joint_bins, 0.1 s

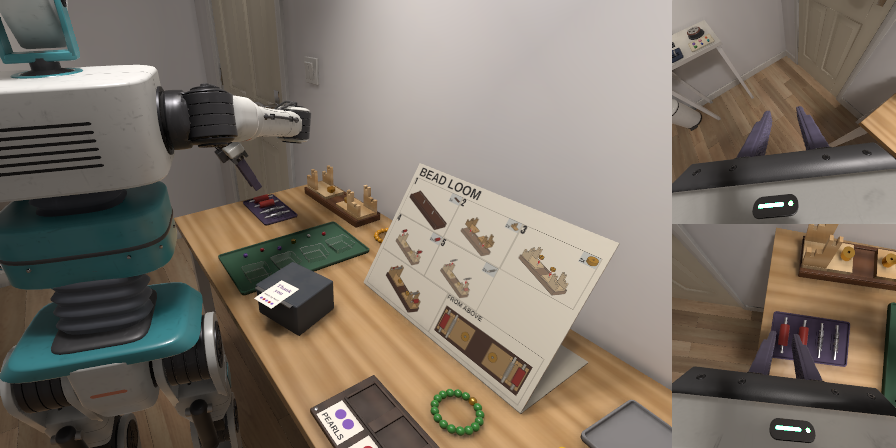R joints 69 39 -77 89 -128 101 118, 537 -315 72, 13 -40 -91, -95 -31 0, 30. L joints 120 72 -103 127 -106 65 49, 516 262 314, 69 -14 -71, -20 -98 0, 46. Torso joints 400. Camera -737 -292 586, 86 -19 -47, -23 -97 -2

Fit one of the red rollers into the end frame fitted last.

126 128 127 127 127 126 128 60 128 128 128 128 128 128 128 92 128
